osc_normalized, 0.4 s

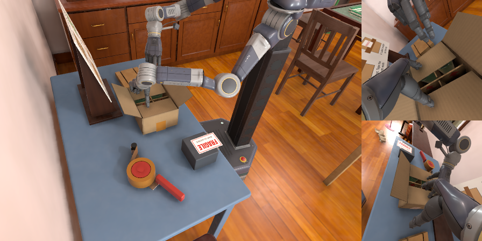R 491 -31 190, 2 3 -100, 25 97 3, 96, tips 15 -12 123, 24 106 124, 6 106 125, -10 40 66, -21 39 60. L 585 94 120, 1 -1 -100, -15 99 -1, 96, tips 15 11 123, 24 -106 124, 7 -105 125, -10 -40 66, -21 -39 59. Base. Camera 704 914 825, -25 -65 -72, -95 29 7

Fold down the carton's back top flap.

[-0.561, -0.081, 0.000, 0.190, -0.094, -0.365, -1.00, 0.000, 0.000, 0.000, 0.000, 0.000, 0.000, 0.000, 0.000, 0.000, 0.000, 0.000, 0.000, 0.000, 0.000, 0.000, -0.002, -0.002, 0.001, 0.000, 0.000, 0.000, -1.00, -0.004, 0.008, -0.002, 0.000, 0.000, 0.000, 0.000, 0.000, 0.000, 0.000, 0.000, 0.000, 0.000, 0.000, 0.000, 0.000, 0.000, 0.000]
